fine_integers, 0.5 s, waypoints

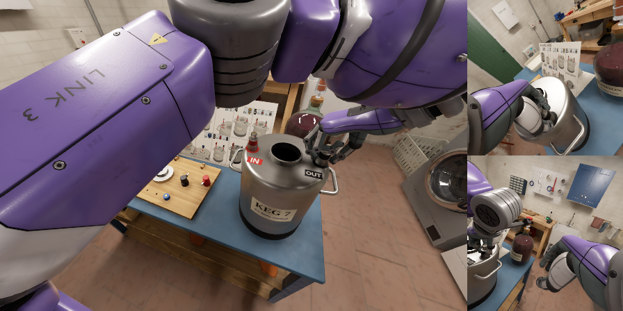R 435 -314 392, 17 32 -93, 97 10 21, 20, tips 15 29 125, 24 64 125, 6 64 125, -10 40 66. L 484 -89 288, 0 0 -100, -28 -96 0, 21, tips 15 -32 124, 24 -67 125, 6 -68 125, -10 -40 66. Base. Head 18 43. Camera 176 27 523, 70 23 -68, 32 -95 0
43550,-31390,39188,-19793,-22673,-5513,2010,1536,2920,12462,2371,6431,12522,602,6430,12538,-992,4026,6565,48408,-8867,28768,31060,-4441,-40,2094,1547,-3172,12436,2367,-6706,12518,636,-6825,12506,-1012,-3990,6560,0,0,0,3224,7431

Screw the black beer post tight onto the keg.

43541,-31426,39192,-19794,-22670,-5523,2064,1539,2898,12461,2347,6468,12548,603,6516,12538,-990,4026,6575,48369,-8925,28794,26177,-17254,34,280,1587,-4428,12036,2279,-6073,12415,632,-6261,12316,-1012,-3989,6259,-52,23,4,3218,7429
